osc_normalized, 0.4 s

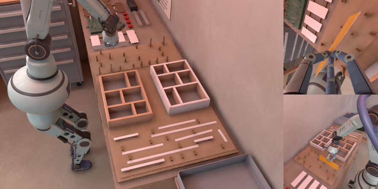R 345 88 160, 1 50 -87, -2 -87 -50, 0, tips 0 -9 146, 7 4 146, -6 4 146. Base. Camera 206 -1218 1079, 17 68 -72, 97 -25 0

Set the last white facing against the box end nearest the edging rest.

[0.000, 0.000, 0.000, 0.000, 0.000, 0.000, 1.00, 0.000, 0.000, 0.000, 0.008, -0.009, 0.007, 0.000, 0.000, 0.000, 0.000, -0.290, 0.002]
